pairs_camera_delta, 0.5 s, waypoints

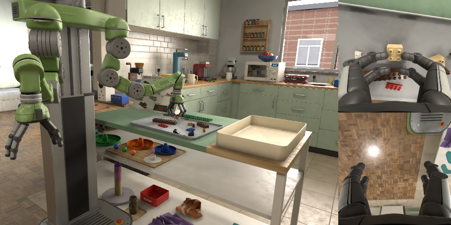R -434 115 813, -3 98 21, 61 -15 78, 126, tips 18 -74 147, 18 74 147, -18 74 147, -18 -74 147. L 44 29 1635, -5 99 16, 83 13 -54, 25, tips 18 20 131, 18 -21 131, -18 -16 130, -18 16 130. Base. Camera 407, 3 -98 -21

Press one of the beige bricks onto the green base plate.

R: position x=+0 y=+0 z=+0 rotation rx=+0.0 ry=+0.0 rz=-0.1 | L: position x=+26 y=-18 z=+50 rotation rx=+0.0 ry=+1.3 rz=+0.4 grip=-15 thumb thumb_x=+0 thumb_y=-4 thumb_z=-2 index index_x=+0 index_y=+8 index_z=-4 middle middle_x=+0 middle_y=+2 middle_z=-1 ring ring_x=+0 ring_y=-2 ring_z=-1 | base forward=+0 left=+0 turn_left=+0.0
